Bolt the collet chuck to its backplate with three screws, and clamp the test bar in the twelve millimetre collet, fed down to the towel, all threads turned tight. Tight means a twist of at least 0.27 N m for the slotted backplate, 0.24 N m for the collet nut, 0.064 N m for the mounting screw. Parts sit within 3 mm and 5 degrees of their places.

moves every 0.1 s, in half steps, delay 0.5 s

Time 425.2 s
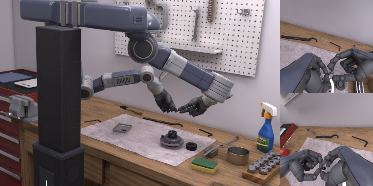C514 R555629661411546504524538589017t515530624i523563625m506563625r490540566l479539560e571576563 L550633661556570456480460411000t517463606i519447608m507455565r490457557l478459552e439608664

Rt500504500i500494500m500495500
Ri500494500m500495500
Rt500504500i500494499m500495500
Rt500499500i500498499m500495500
Rt501503499i500498499m500499499
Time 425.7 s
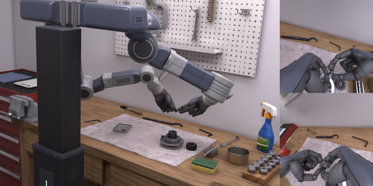C514 R555629661411546504524538589010t515534624i523559626m506560625r490540566l479539560e571576563 L550633661556570456480460411000t517463606i519447608m507455565r490457557l478459552e439608664

Rt501508497i499497499m500499498r500500498l500500498
Rt501507498m500500499r500500497
Rt500505499r500500497l501500497
Rm500498499r500500497
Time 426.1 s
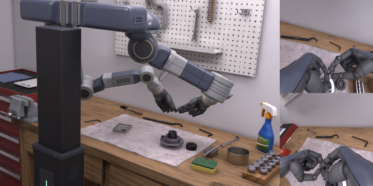C514 R555629662411546504524538589003t515536625i524553626m506554626r490540566l479539560e571576563 L550633661556570456480460411000t517463606i519447608m507455565r490457557l478459552e439608664

Rr500500497l500501498
Rl500501498
Rr500501498
Rt501505498l500501498 Lt500498499i500503499
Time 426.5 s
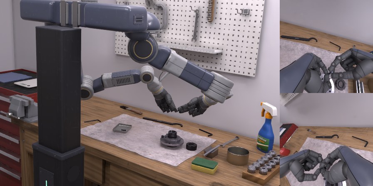C514 R554629661411546504524538589001t515537624i524553626m506555625r490540564l479539558e571576563 L550633661556570456480460411000t517463606i519447608m507455565r490457557l478459552e439608664

Rr500501498 Lt500499500i500501500
Lt500501500i500499500
Rt501505499m500497499 Lt500503500i500497500
Lt500505501i500496499
Rr499501499 Lt500507502i499491500m500500502r500501502l500501501
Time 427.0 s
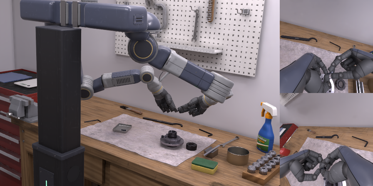C514 R555629662411546504524538589002t515537624i524552626m506554625r490541560l479540555e571576563 L550633661556570456480460411000t517463606i519447608m507455565r490457557l478459552e439608664

Lt500504500i499492500m500501505r500502503l500500503
Rt500506498i499496499l500500499 Lm500500506r500501503l500501504
Lm500500506l500501502
Lm500500504r500500502l500500502
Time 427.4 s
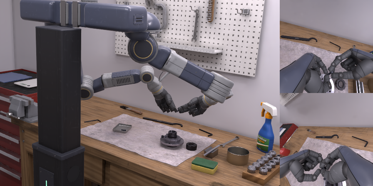C514 R555629662411546504524538589001t515537624i524553626m506554625r490541559l479541553e571576563 L550633661556570456480460411000t517465606i519445608m507455565r490457557l478459552e439608664

Lm500501503r500500502l501502503
Lr500500502
Lr500500502l501501503
Lr500500502
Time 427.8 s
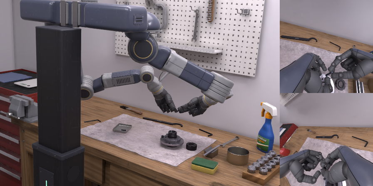C514 R555629662411546504524538589001t515537624i524553626m506554625r490542558l478541553e571576563 L550633661556570456480460411008t517470606i518437608m507456570r490459561l478460555e439608664

Lr500500502
L496498500
L493494503r500501501
R497498499 L490488506
R499498498 L485482510
R504496498 L479478513
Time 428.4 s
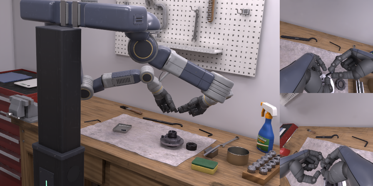C514 R555629662411546504524538589001t515537624i524552626m506554625r490542558l478541553e571576563 L550633661556570456480460411008t517470606i518436608m507457574r490459565l479461559e439608664

R510492498 L477476513
R512490497 L479478513
R514488497 L485484510
R514490497 L491490504
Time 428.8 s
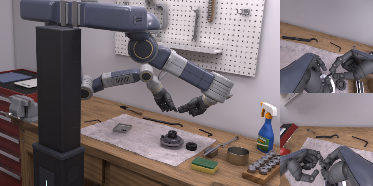C514 R555629661411546504524538589001t515537624i524552626m506554625r490542558l478541553e571576563 L548631663556570456480460411008t517470606i518436608m507457574r490460566l479461560e438608665

R510492498
R506496498 L496498500
hold
hold
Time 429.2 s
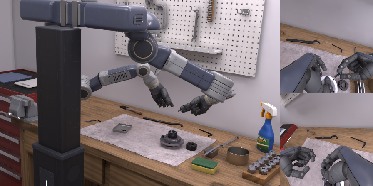C514 R558627661411546504524538589001t515537624i524552626m506554625r490542558l478541553e572575564 L544627666556570456480460411008t517470606i518436608m507457574r490460566l479461560e436608665

R496498500
hold
R496498500502500499500 L498496501
R496500500503496497500 L499492503504504498500
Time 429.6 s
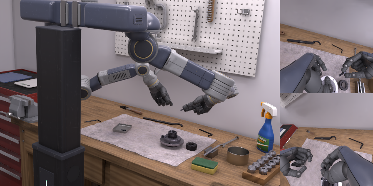C514 R560626661411546504524538589001t515537624i524552626m506554625r490542558l478541553e572575564 L544626666556570456480460411008t517470606i518436608m507457574r490460566l479461560e436608665

R494502500505490491500 L499486507507510497500
R490504502508484488500 L498476512514518497500
R487506501511478485500 L498468516518524497500
R486506502511474480500 L499464518519528494500e497482529
R486508502513474480500 L499464520523528493500e494480533
R486508502513472480500 L500466522524530495500
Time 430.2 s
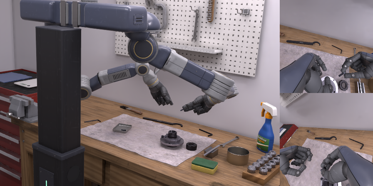C514 R560627661412548503522536591001t515537624i524552626m506554625r490542558l478541553e572575564 L544625666555571456478461410008t517470606i518436608m507457574r490460566l479461560e436608665

R485508500513472480500t502506499e503492523 L501472523522530495500
R485508500513472480500e504490520 L499482530521530494500
R485508500513472480500 L501490534523530493500
R485508500513472480500t501506498 L500494537523528493500
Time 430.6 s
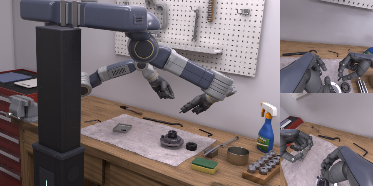C514 R558629661419559492510526596001t515537624i524552626m506554625r490542558l478541553e572575568 L544619670550575456460475412008t517470606i518436608m507457574r490460566l479461560e435606670

R485508500513474480500 L501496539523528493500
R485508500513474480500t500506498 L501498539524530495500
R485508500513472480500 L501498539524530495500
R485508500513472480500 L500500537521528494500
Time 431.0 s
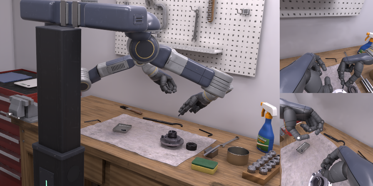C514 R556632661432572483492516598001t516537624i524552626m506554625r490542558l478541553e572574571 L545614676543581459440492420008t517470606i518436608m507457574r490460566l479461560e433602676

R485508500514472481500e501492513 L500504532521530494500
R486510497514472481500 L500512526524530495500
R486510497513474480500 L499522520524528495500
R484510498513474480500 L497532510523530493500
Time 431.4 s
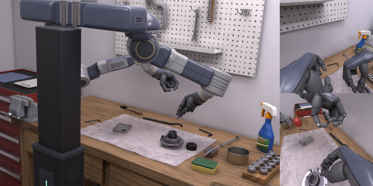C514 R554635661451584478471508595001t515537624i524552626m506554625r490542558l478541553e572574574 L545614686537586466422510438008t517470606i518436608m507457574r490460566l479461560e430597682

R484508498513472480500 L498536505523530493500
R483510496513472480500 L498538505524528495500
R486512497512474482500 L497538503524530495500
R488516496511478485500e501496508 L499540503524530495500
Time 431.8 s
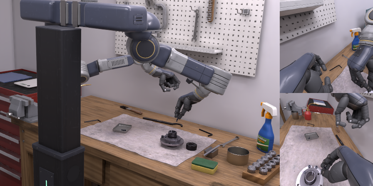C514 R552637661466592479454504589001t515537624i524552626m506554625r490542558l478541553e572572575 L546616692534590472412520457008t517470606i518436608m507457574r490460566l479461560e429594685

R490520497508484488500e499498509 L499540503523530493500
R493522499505490491500e495510509 L499538503523530493500
R495526498e493516509 L497538503524530495500
R497526497 L497538503524530495500
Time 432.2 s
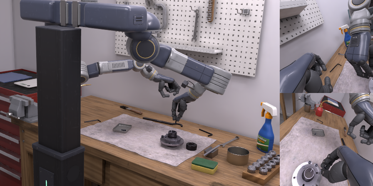C514 R550640660485597483437504578001t515537624i524552626m506554625r490542558l478541553e572572575 L546624695533592480406530482008t517470606i518436608m507457574r490460566l479461560e429595685

R499524498500500500500 L497538503524530495500
R499518498 L497540503524530495500
R497512499 L497540503524530495500
R497508499 L497538503523530493500
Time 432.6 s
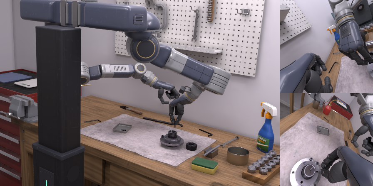C514 R548645661495599487429506571001t515537624i524552626m506554625r490542558l478541553e572573576 L546633696534594489407535510008t517470606i518436608m507457574r490460566l479461560e431595683

R497504499 L497536503521528494500
L497534503522526495500
L497530503518522497500
L496520502512516497500
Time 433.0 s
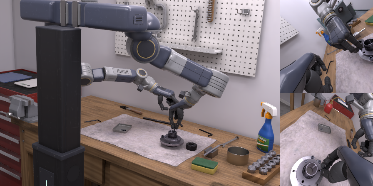C514 R549650660495599487429506571001t515537624i524552626m506554625r490542558l478541553e571576577 L546643697536593498414534537008t517470606i518436608m507457574r490460566l479461560e435596682

L498510501507510497500
L497504499504504498500
hold
hold
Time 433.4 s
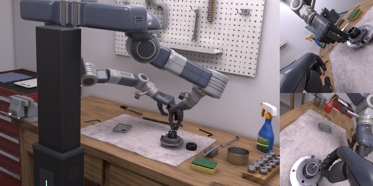C514 R549651660495599487429506571001t515537624i524552626m506554625r490542558l478541553e570577577 L546651699540592505425530559008t517470606i518436608m507457574r490460566l479461560e440596680

L492498497500496500500
L485498495500490500500
L476498488501484502500e454518499
L468498485501478502500
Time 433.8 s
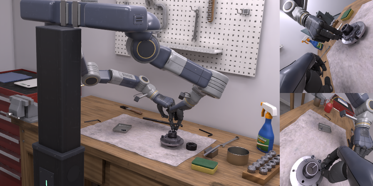C514 R548651660495599487429506571001t515537624i524552626m506554625r490542558l478541553e570577577 L546653699541591506429528565008t517470606i518436608m507457574r490460566l479461560e443595680

L462500481500472500500
L457500479499468498500
L456498477502466499500
L458498476500466500500
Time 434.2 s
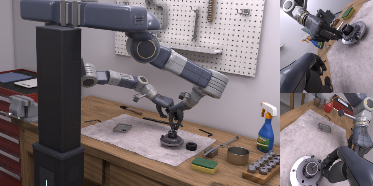C514 R549651660495599487429506571001t515537624i524552626m506554625r490542558l478541553e570577577 L545653698541591509426527561008t517470606i518436608m507457574r490460566l479461560e440597679

L460498475500468500500
L460500475500468500500
L459498478500466500500
L459498480500466500500
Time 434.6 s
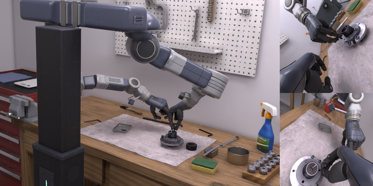C514 R548651660495599487429506571001t515537624i524552626m506554625r490542558l478541553e570577577 L536654695538591518414527543008t517470606i518436608m507457574r490460566l479461560e425604675

L463500483501470502500
L465500484501474502500
L474500489501482502500
L483502494501488502500
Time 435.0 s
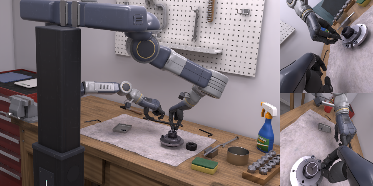C514 R548651660495599487429506571001t515537624i524552626m506554625r490542558l478541553e570577577 L527653690533591526406528520008t517470606i518436608m507457574r490460566l479461560e414612661

L490502497
L495500498
hold
hold
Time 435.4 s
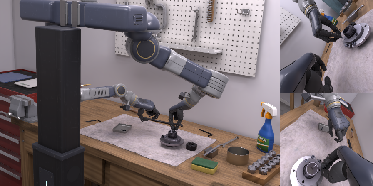C514 R548651660495599487429506571001t515537624i524552626m506554625r490542558l478541553e570577577 L520653687526591533404528499008t517470606i518436608m507457574r490460566l479461560e413618637

R497500497503500501500
R498502496503500503500
R498502496506500504500
R498502494507500506500
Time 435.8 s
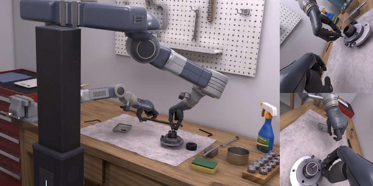C514 R549651660495599487429506571001t515537624i524552626m506554625r490542558l478541553e570577577 L518653686524591534404527496008t517470606i518436608m507457574r490460566l479461560e415619630

R496502495504500505500
R497504497503500503500
hold
R499502498
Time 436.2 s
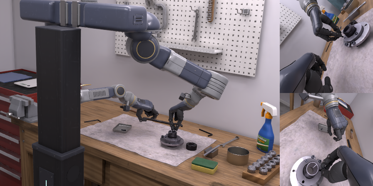C514 R548651660493599489429503571001t515537624i524552626m506554625r490542558l478541553e570577576 L518653686524591534404527496008t517470606i518436608m507457574r490460566l479461560e415619630

R499502498
hold
R497500499
R497502499
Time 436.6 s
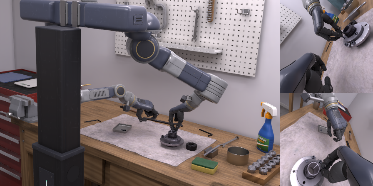C514 R548652660490599492429498571001t515537624i524552626m506554625r490542558l478541553e569580574 L518653686524591534404527496008t517470606i518436608m507457574r490460566l479461560e415619630

hold
R497500499
R497502499502500499500
hold
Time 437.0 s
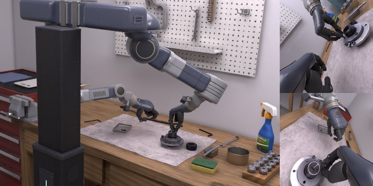C514 R548653660490599493429498571001t515537624i524552626m506554625r490542558l478541553e569580574 L518653686524591534404527496008t517470606i518436608m507457574r490460566l479461560e415619630

R497500497502500499500t499506498r500500499
hold
R497500499
hold
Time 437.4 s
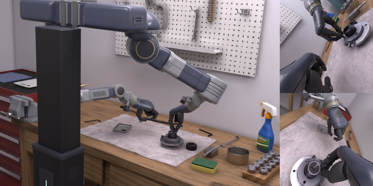C514 R548653660490599493429498571001t515537624i524552626m506554625r490542558l478541553e568581574 L518653686524591534404527496008t517470606i518436608m507457574r490460566l479461560e415619630

Rt501504499i500497499m500498499r500500501
Rl501500501
hold
Ri499498499r500500501
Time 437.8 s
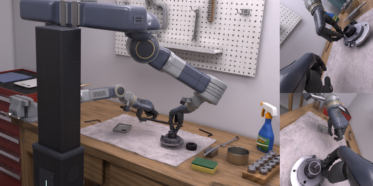C514 R548654660491599494429498571001t514537624i524552626m506554625r490542557l478541552e568581573 L518653686524591534404527496008t517470606i518436608m507457574r490460566l479461560e415619630

R499500498
R499502498
R497502499t501503499m500499499
Rt500501500i500499500m500499500
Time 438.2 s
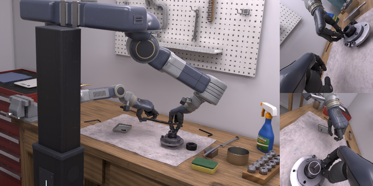C514 R548654660490599494429498571001t514537624i525552626m506554625r490542558l479541553e568581573 L518653686524591534404527496008t517470606i518436608m507457574r490460566l479461560e415619630

R497500499t500499500i500501500m500501500
R497500499t500498500i500502500m500502500
Rt500497500i500503500m500504500
Rt500496500i500504500m500505500
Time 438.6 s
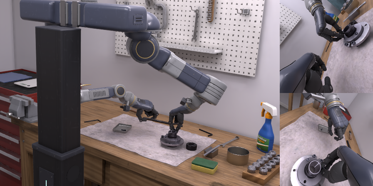C514 R548654660490599494429498571001t514537624i524552626m506554625r490542559l479541553e568581573 L518653686524591534404527496008t517470606i518436608m507457574r490460566l479461560e415619630

Rt500495500i500509500m500506500r500499503l500499502
Rt500498500r500498503l500499504
Rr500498504l500499504
Rt501500500i499501500r500499503l500499504
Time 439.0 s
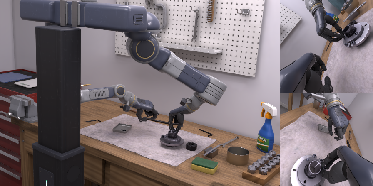C514 R548655660490599494429498571006t514534624i524554626m506557625r490542559l479541553e568582574 L518653686524591534404527496008t517470606i518436608m507457574r490460566l479461560e415619630

Rl500500502
Rr500500502
Rl501500501
hold
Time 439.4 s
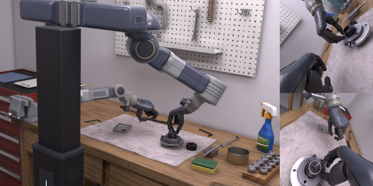C514 R548655660490599494429498571016t514531624i524562626m506562625r490540562l478540556e568582574 L518653686524591534404527496008t517470606i518436608m507457574r490460566l479461560e415619630

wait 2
R497498499
R497488499
R497476499e507486497
R499464498e511478495
R497456499e512476493
R497460499e510482498
R497468499e507486497
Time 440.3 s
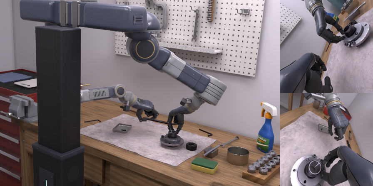C514 R548654660490599494429498571017t515531624i523563626m506563625r490540566l479539560e568581573 L518653686524591534404527496008t517470606i518436608m507457574r490460566l479461560e415619630

R497482499e504492498
Re501498502
hold
hold
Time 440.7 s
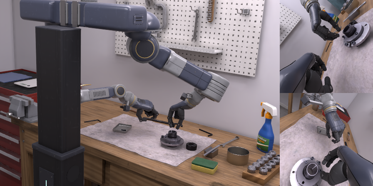C514 R548647660491599494429498571017t515531624i523563626m506563625r490540566l479539560e570578572 L518653686524591534404527496008t517470606i518436608m507457574r490460566l479461560e415619630

Rt504502500i501505501m500501500
Rt527513497i503524501m500512504r500499505l500500501
Rt545531485i503552492m500544504r499509534l500500514
Rt544547469i502563479m499571490r494550554l493521540
Rt519554458i500550474m498566479r493595531l482563537
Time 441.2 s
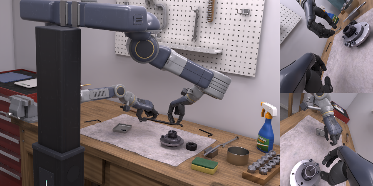C514 R548643659490599494429498571017t515531624i523563626m506563625r490540566l479539560e571576572 L518653686524591534404527496008t517470606i518436608m507457574r490460566l479461560e415619630

Rt495544464i500528480m498543475r494593494l481578510
Rt491523480i500511490l488559484
Rt495506496i499500500m499505495l498520488
Rt500492507i493478518m499480513r500495504l499505495
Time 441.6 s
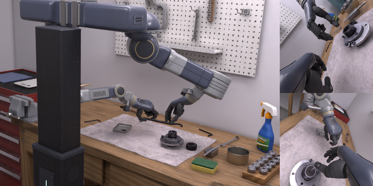C514 R548643659490599494429498571032t554551617i527602624m507594631r489541590l479538570e571576572 L518653686524591534404527496008t517470606i518436608m507457574r490460566l479461560e415619630

R497498499t493479513i490448526m499432519r502451521l501485509
Rt481467511i493424518m501403487r506409501l510444511
Rt467460500i498435504m502424457r507413461l517424482
Rt466458495i500470498m502465453r504452451l513443460
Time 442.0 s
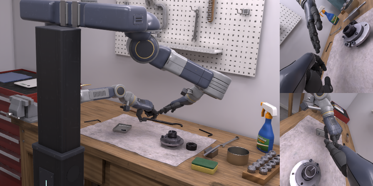C514 R548643659490599494429498571029t561601575i527641600m505651605r483642600l460618590e571576572 L518653686524591534404527496008t517470606i518436608m507457574r490460566l479461560e415619630

Rt469458495i499493499l510479466
Rt472460493i499496499l503498487
Rt473459491r500500494l501500495
R497500499502488499500t474460491i498494498l500500496 L496500500
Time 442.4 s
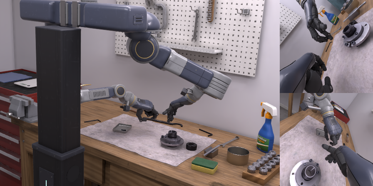C514 R548643659490599494429498571000t556589586i516571629m505561611r488567613l466578603e571576572 L518653686524591534404527496008t517470606i518436608m507457574r490460566l479461560e415619630

R498502501503466497500t475459491l500500497 L493498503
R498506501505452496500 L487498505
R498510501505446496500t490470495i498498499e493494557 L483500507
R498514501505446496500i498497499e492490559 L479500511
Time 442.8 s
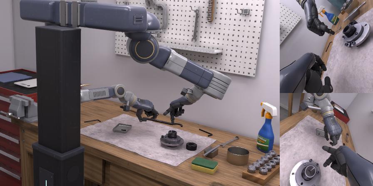C514 R548643659490599494429498571000t552587590i515560627m506544575r490540570l478538564e571576572 L518653686524591534404527496008t517470606i518436608m507457574r490460566l479461560e415619630

R500514500505446496500t498495498i499496499e488492561 L474498515
R497516499506446498500t498496499i499496499e484496561 L473498513
R497518499506446498500t497498500i499496499 L476500510
R496520500506446498500i499498499 L481500508
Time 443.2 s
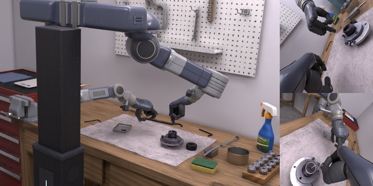C514 R548645660494600495413497549000t529550582i516554626m506544574r490540566l478539560e570576577 L517653687524591534404527496008t517470606i518436608m507457574r490460566l479461560e415619629

R496520502506446498500t498500500 L487498505
R496516500504460498500t498500500i499500500 L491498504
R497506499502482499500t499500500
hold
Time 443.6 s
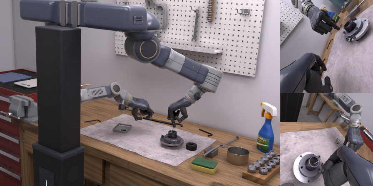C514 R549648660498600497400498509000t525544580i517550625m506544574r490540566l478539560e568575590 L512653690524591534404527496008t517470606i518436608m507457574r490460566l479461560e417619624

hold
Rt499500500i500499500
hold
R497500499 L497500499
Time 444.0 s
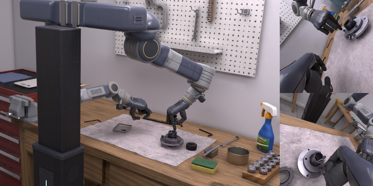C514 R548652661499600500403499476000t522544580i517547624m506544574r490540566l478539560e563575600 L510653692524591534404527496008t517470606i518436608m507457574r490460566l479461560e418618622

R499506503499500498500i500501500
R502510504
R501510502
R499508498i499503501
R498512494
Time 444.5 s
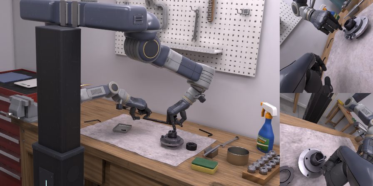C514 R549652660499600500403499475000t521544580i517547624m506544574r490540566l478539560e563575601 L510653692524591534404527496008t517470606i518436608m507457574r490460566l479461560e418618622

R496516491499508498500
R497516488499548498500i499503501e524514443
R501516487499592498500i499503501e537522390
R505516485500612500500i499505502e529532369
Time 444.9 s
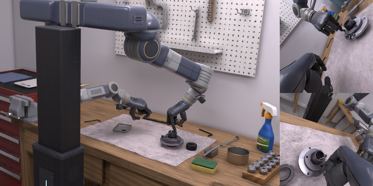C514 R549654661500600500403500475000t521544580i517547624m506544574r490540566l478539560e561575602 L510653692524591534404527496008t517470606i518436608m507457574r490460566l479461560e418618622

R503514486500614500500e515530373
R501514487500602500500i499506502e505520396
R498516490500588500500i499506502e501508422
R496516491498580501500e503496443
